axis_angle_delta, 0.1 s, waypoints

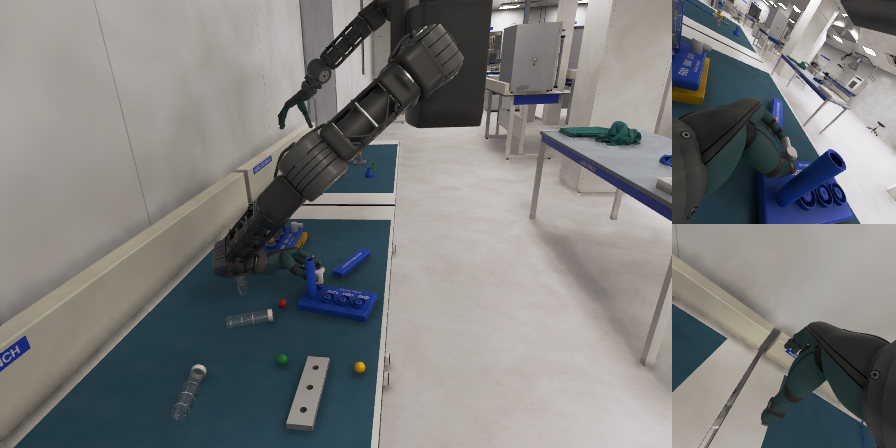R 505 -427 327, 0 0 -100, 100 0 0, 96, tips 15 -12 123, 21 106 124, 4 106 125, -13 107 122. L 305 259 61, -89 15 -43, 15 99 3, 22, tips 14 -22 124, 15 -72 125, 6 -45 63, -10 -42 56. Base. Camera 98 1121 555, 16 -91 -38, -99 -15 -5

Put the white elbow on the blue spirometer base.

right position: 0.0 0.0 0.0
left position: 0.0 0.3 -1.7; rotation: -0.26 -0.67 -0.70 0.8; gripper: 0.6; thumb: 0.1 -1.2 -0.2; index: 0.1 1.2 -0.2; ring: 0.0 0.0 0.0
base: 0.0 0.0 0.0
